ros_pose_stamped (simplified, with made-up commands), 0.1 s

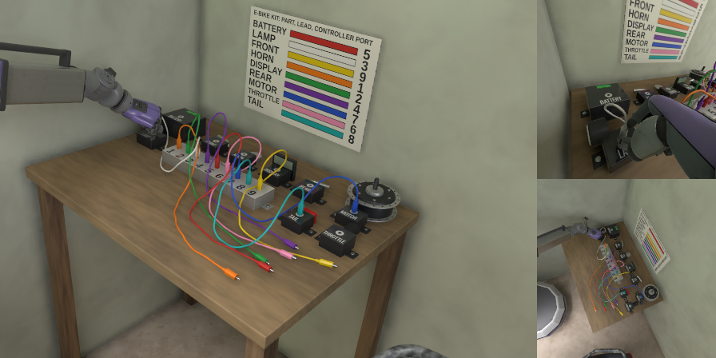R 797 363 51, 32 39 -86, 80 -60 3, 0, tips 16 42 121, 16 63 122, 7 33 70, -8 29 64, -17 31 56. Base. Camera 103 -859 663, 61 63 -48, 75 -66 9
pose: {position: {x: 0.7970, y: 0.3630, z: 0.0508}, orientation: {x: -0.860, y: -0.435, z: -0.242, w: 0.106}}
gripper: {position: 0.0000}
thumb: {thumb_x: 0.0161, thumb_y: 0.0418, thumb_z: 0.1214}
index: {index_x: 0.0156, index_y: 0.0632, index_z: 0.1224}
middle: {middle_x: 0.0066, middle_y: 0.0325, middle_z: 0.0697}
ring: {ring_x: -0.0077, ring_y: 0.0288, ring_z: 0.0637}
little: {little_x: -0.0171, little_y: 0.0308, little_z: 0.0559}
base: {forward: 0.0000, left: 0.0000, turn_left: 0.000}

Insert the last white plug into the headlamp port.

pose: {position: {x: 0.7969, y: 0.3640, z: 0.0443}, orientation: {x: -0.861, y: -0.434, z: -0.241, w: 0.109}}
gripper: {position: 0.0004}
thumb: {thumb_x: 0.0180, thumb_y: 0.0666, thumb_z: 0.1085}
index: {index_x: 0.0206, index_y: 0.0354, index_z: 0.1125}
middle: {middle_x: 0.0067, middle_y: 0.0323, middle_z: 0.0699}
ring: {ring_x: -0.0080, ring_y: 0.0289, ring_z: 0.0620}
little: {little_x: -0.0162, little_y: 0.0308, little_z: 0.0569}
